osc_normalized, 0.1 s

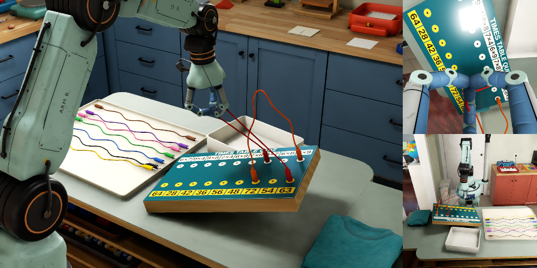R 509 -50 1042, 6 -10 -99, 76 -65 11, 0, tips 0 -8 128, 6 3 128, -7 3 128. Base. Camera -496 -724 1669, 71 50 -49, 57 -82 -2

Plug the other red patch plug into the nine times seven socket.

[0.010, 0.113, -0.070, -0.040, 0.029, 0.282, 0.95, 0.000, -0.053, 0.034, 0.079, 0.046, 0.047, -0.084, 0.048, 0.054, 0.000, 0.000, 0.000]
